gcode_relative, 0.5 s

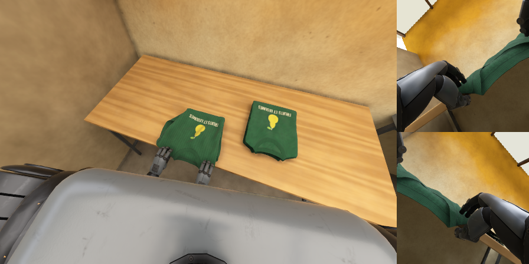R 292 -1 -11, 83 -18 -54, 52 -12 84, 38, tips 17 23 123, 26 77 125, 6 79 124, -15 76 122. L 335 216 -9, 83 -18 -52, -51 12 -85, 31, tips 17 -25 123, 26 -72 125, 6 -73 125, -15 -70 121. Base. Head 9 62. Camera 113 10 732, 46 7 -88, 16 -99 0

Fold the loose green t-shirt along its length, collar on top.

T1 G91 G1 X-1.0 Y0.3 Z5.4 A0.0 B0.0 C0.0 S33.8
T1 M100 (thumb) -0.6 -6.2 1.9
T1 M100 (index) 0.9 6.0 0.8
T1 M100 (middle) 0.0 -2.4 0.5
T1 M100 (ring) 0.1 1.7 -0.8
T2 G91 G1 X-1.1 Y0.7 Z5.9 A0.0 B0.0 C0.0 S17.3
T2 M100 (thumb) 0.2 -13.1 -2.7
T2 M100 (index) -1.3 9.0 -0.6
T2 M100 (middle) 0.0 5.9 -0.2
T2 M100 (ring) 0.4 4.1 0.2
